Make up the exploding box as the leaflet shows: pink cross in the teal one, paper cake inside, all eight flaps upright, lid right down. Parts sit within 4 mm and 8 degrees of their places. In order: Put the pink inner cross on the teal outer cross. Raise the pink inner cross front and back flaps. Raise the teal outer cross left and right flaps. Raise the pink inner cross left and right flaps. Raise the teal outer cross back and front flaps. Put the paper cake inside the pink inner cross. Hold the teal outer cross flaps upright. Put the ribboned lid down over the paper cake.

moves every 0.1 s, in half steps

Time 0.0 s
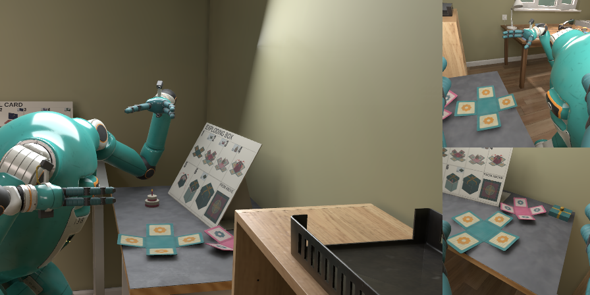C512 R429600564576510565565481427126t500425646i512574647m488574647e349656547 L448569697487507401401500513126t500575645i512426647m488426647e432635769

Rt500501500i500499500m500499500 Lt500499500i500501500m500501500
R500494500t500509500i500491500m500491500 L500496500t500491500i500509500m500509500
R500488500t500512500i500488500m500488500 L500488500t500488500i500512500m500512500
R500488500t500511500i500489500m500489500 L500488500t500489500i500511500m500511500
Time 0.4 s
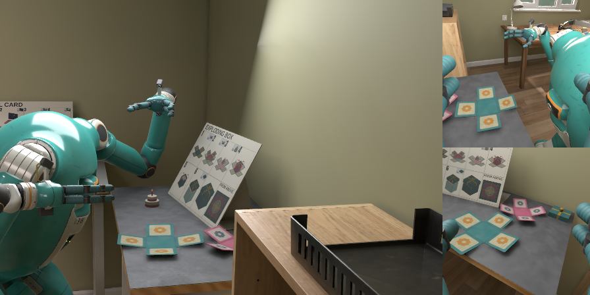C512 R429599564576510564565481427111t500435646i512563647m488563647e349655546 L448568697487507401401500513112t500565646i512436647m488436647e433633769

Rt500508499i500490499m500490499 L500494500t500492500i500511500m500511500
Rt500506500i500489500m500489500 Lt500493500i500511500m500511500
Rt500506500i500489500m500489500 Lt500494500i500511500m500511500
Rt500506500i500488500m500488500 Lt500494500i500511500m500511500
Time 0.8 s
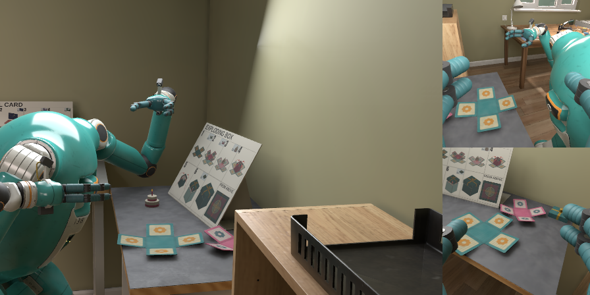C512 R429598564576510565565481427091t500443646i512551647m488551647e349654546 L448567697487507401401500513091t500557646i512449647m488449647e433633769

Rt500507500i500489500m500489500 Lt500494500i500511500m500511500
R500494500t500508500i500489500m500489500e491490499 L500494500t500493500i500511500m500511500
R500482500t500508500i500488500m500488500e474470498 L498482501t500492500i500511500m500511500e511490488
R498470501499500498500t500509500i500488500m500488500e465452497 L496468499499500498500t500491500i500512500m500512500e517478480
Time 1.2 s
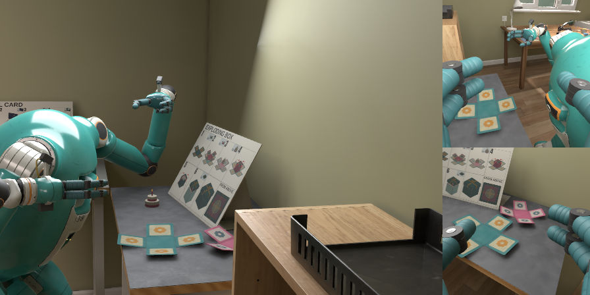C512 R429596564576510565565481427071t500451646i512539647m488539647e347651545 L448565697487507401401500513073t500550646i512460647m488460647e434631768

R498458501t500509500i500488500m500488500e467442494 L497456499t500491500i500512500m500512500e517464480
R498446501t500509500i500488500m500488500e472434486 L498446501t500491500i500512500m500512500e516452484
R499446498499500498500t500511500i500487500m500487500e481438487 L498446501501500497500t500491500i500513500m500513500e512450486
R499452498t500512500i500494500m500494500e486448496 L498454501t500489500i500506500m500506500e504456486
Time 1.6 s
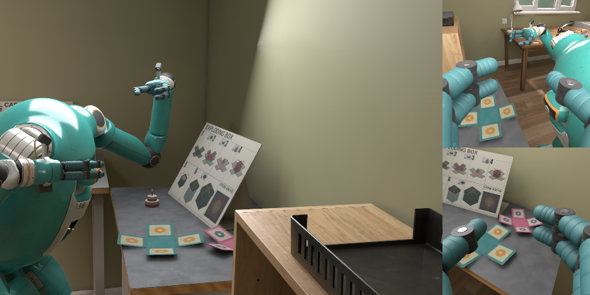C512 R429584564576509565565479427042t500464646i512523647m488523647e341638542 L447553697487507401401502513044t500537646i512476647m488476647e437622764

R498456501t500512500i500494500m500494500e489450497 L498454501t500488500i500506500m500506500e498458486
R498458501t500513500e489452497 L498456501t500487500e494458487
R500456500t500505499i500495499m500495499e489452497 L498456501t500498499i500503499m500503499e493458485
R499458498t500514495i500488496m500488496e489452497 L498458501t500492497i500508498m500508498e491458484
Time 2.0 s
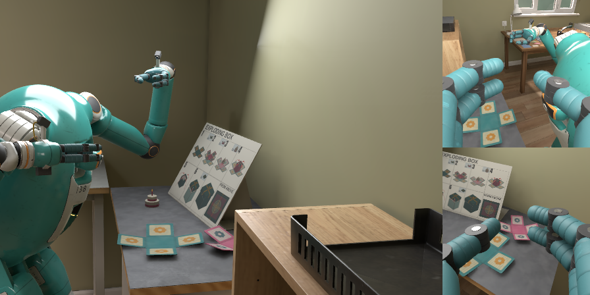C512 R428574564576509565565479427025t500476645i512518646m488518646e339627542 L446543697487507401401502513030t500527646i512480647m488480647e437612761

R500460500500500500500t500504500i500500499m500500499e488452495 L499458498t500483494i500514495m500514495e486458483
R500462500t500509498i500496499m500496499e487452494 L502460499t500496500i500499500m500499500e484458484
R502468499t500498502i500506502m500506502e485456494 L504468501i500496501m500496501e479464482
R504484499499502504500e484464497 L508486499501500502500t500505503i500492503m500492503e473478481
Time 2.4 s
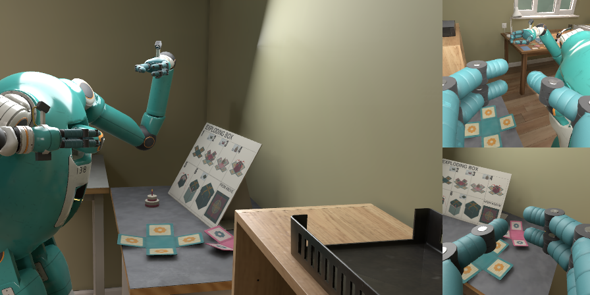C512 R429566564576508565565479427016t500483644i512516646m488516646e336617540 L447535697487507401401501513020t500520645i512483646m488483646e434603757

R504500499500502506500e486476496 L510500499499500504500e482494489
R504506499e492490496 L508506499e495504497
L503504501501498502500i500499500m500499500e503502503
hold
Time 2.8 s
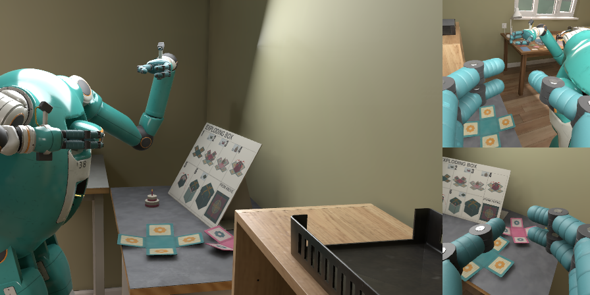C512 R429567564576510564565481426021t500480645i512519647m488519647e334614540 L448537697487507401401499513023t500521645i512480647m488480647e431603756

hold
hold
R501498504500498500500
R508502506500496500500
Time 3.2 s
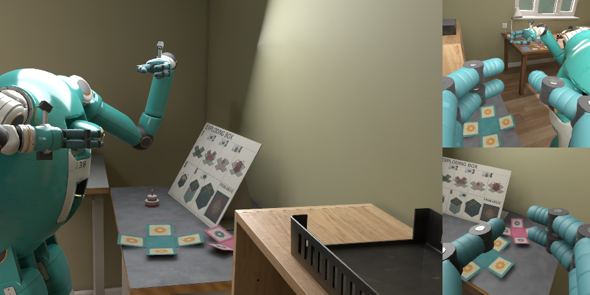C512 R429567565575510565565481427022t500480645i512519647m488519647e335614540 L448536697488507401401499512023t500521645i512480647m488480647e431603756

R516506510501494502500 L500498500
R522512516500490506500e529502486
R531516524499488509500e543502482
R537520530499484509500e550500479
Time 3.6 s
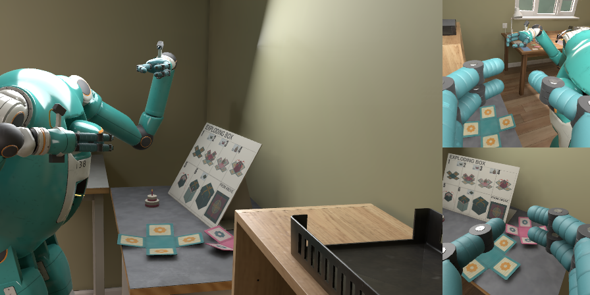C512 R434570568570513570571484432022t500480645i512519647m488519647e341614537 L448536697488507401401499512023t500521645i512480647m488480647e431602756

R541526537495482512500e557498475
R548530543494480513500e565492473
R549534547490480516500e571488473
R548538552487480519500e575482473
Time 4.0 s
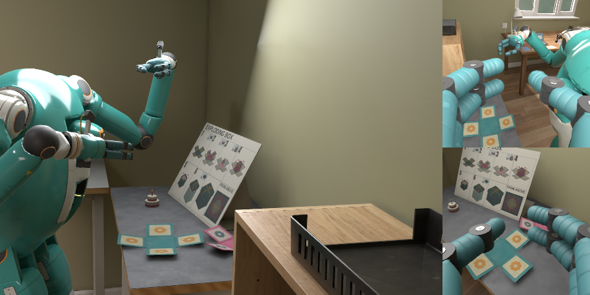C512 R445578579555525580583489446022t500480645i512519647m488519647e355613531 L448536697488507401401499512023t500521645i512480647m488480647e431602756

R547544554483480520500e578478475
R546548552479480519500e580472474
R543552547475482521500e578466475
R539554542471484520500e575460478
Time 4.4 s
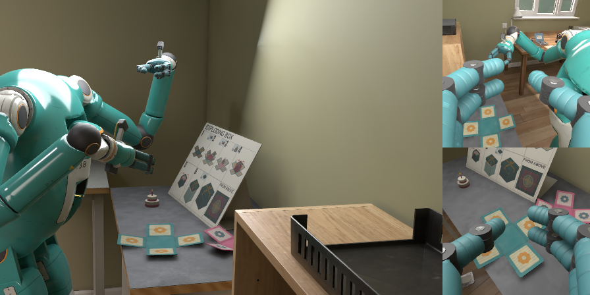C512 R454589590537545581592495460022t500480645i512519647m488519647e372607526 L448536697488507401401499512023t500521645i512480647m488480647e431603756

R534556533469486521500
R530558522466490519500
R528560510464494518500e560450485
R525556498463496516500e554446485
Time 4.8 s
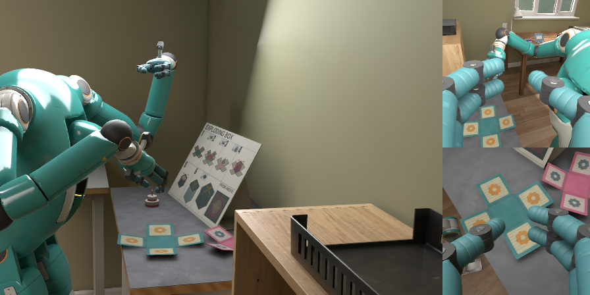C512 R460603594523569569595500468022t500480645i512519647m488519647e387597522 L448536697488507401401499512023t500521645i512480647m488480647e431603756

R522550489465498516500e546448487
R521544481466500513500e539452491
R519540473468502511500e532456494
R513534470471502509500e525460494
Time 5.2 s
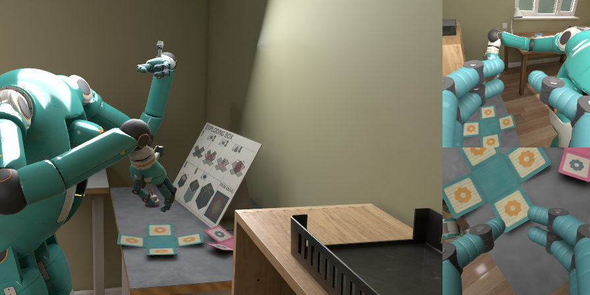C512 R464613589515586549595501468022t500480645i512519647m488519647e396587520 L448536697488507401401499512023t500521645i512480647m488480647e431602756

R512528471475504508500e519466494
R510520474478504505500e515472495
R508512479484502503500e510478497
R503508484490502503500e506486498
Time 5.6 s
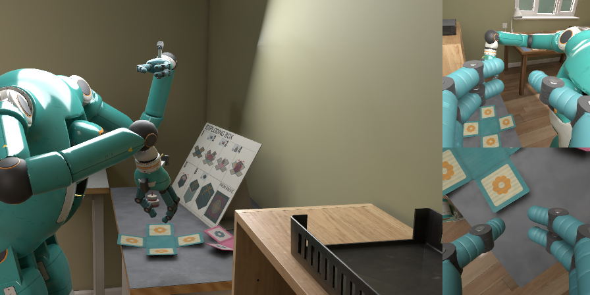C512 R466617584513592537594500466022t500480645i512519647m488519647e399581519 L448536697488507401401499512023t500521645i512480647m488480647e431602756

R501504491e504492499
R501502497498500501500
hold
R500498500
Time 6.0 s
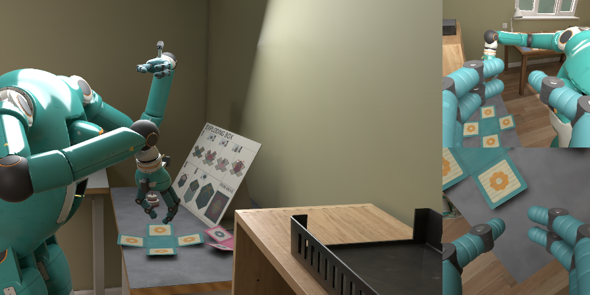C512 R467618583512593535594500466022t500480645i512519647m488519647e400580519 L448536697488507401401499512023t500521645i512480647m488480647e431602756

hold
L499500498
L497496499501502502500
L493492498497504505500
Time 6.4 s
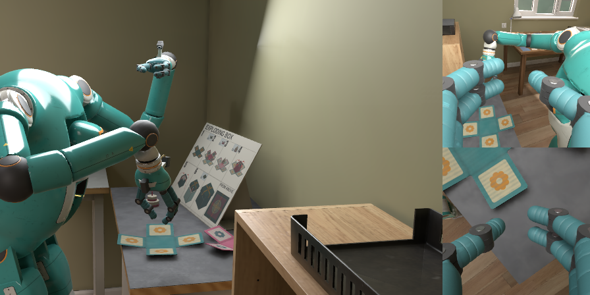C512 R466618583512593535594500466022t500480645i512519647m488519647e400580519 L447536696487507401401498513023t500521645i512480647m488480647e432602756

L488484495496504508500e496494508
L483478493494506515500e494492513
L478470490494510519500e494488515
L474466490491512524500e497488516
